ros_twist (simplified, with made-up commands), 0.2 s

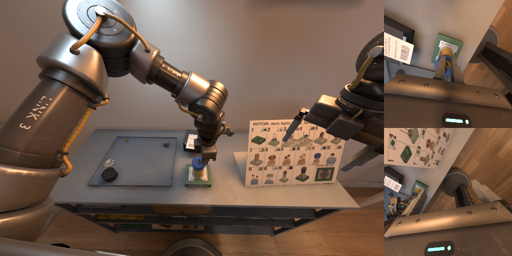R 359 -268 339, 0 0 -100, -64 -77 0, 110. L 434 -12 144, 0 0 -100, -98 -18 0, 13. Base. Camera 133 8 590, 73 8 -67, 11 -99 0

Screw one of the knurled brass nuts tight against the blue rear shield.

right_twist: {linear: {x: 0.000, y: 0.000, z: 0.000}, angular: {x: 0.00, y: 0.00, z: 0.00}}
right_gripper: {position: 0.110}
left_twist: {linear: {x: -0.012, y: 0.001, z: 0.000}, angular: {x: -0.01, y: -0.01, z: -2.12}}
left_gripper: {position: 0.000}
cmd_vel: {linear: {x: 0.000, y: 0.000}, angular: {z: 0.00}}
